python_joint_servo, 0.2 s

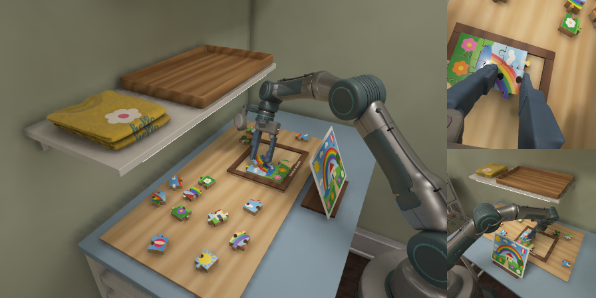R joints 18 48 65 25 82 53, 663 -95 53, -10 47 -88, 98 22 0, 44. Torso joints 18. Base. Camera 75 653 694, 60 -59 -54, -71 -71 -1
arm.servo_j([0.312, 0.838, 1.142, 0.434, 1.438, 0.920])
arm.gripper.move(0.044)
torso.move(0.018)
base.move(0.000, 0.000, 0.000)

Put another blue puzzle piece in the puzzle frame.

arm.servo_j([0.312, 0.840, 1.144, 0.434, 1.436, 0.918])
arm.gripper.move(0.034)
